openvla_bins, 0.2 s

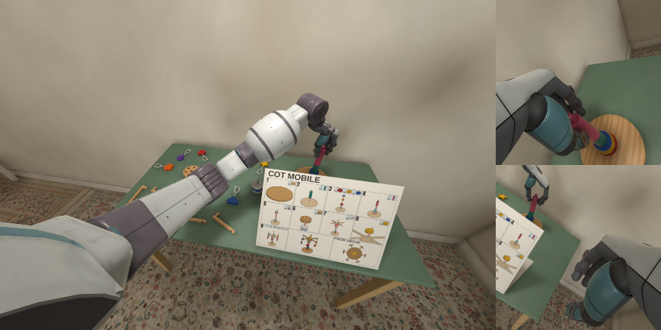R 590 130 280, 0 74 67, 13 -67 73, 38, tips 21 29 153, 34 87 154, 9 87 154. L 330 -59 749, 0 74 67, -87 33 -37, 25, tips 22 -37 154, 34 -86 155, 9 -80 155. Base. Head 30 42. Camera 646, 0 -74 -67

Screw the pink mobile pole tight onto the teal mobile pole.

128 128 128 128 128 128 82 128 128 128 128 128 128 128 128 128 128 128 128 128 92 94 17 128 124 127 128 132 127 128 130 127 128 128 128 128 128
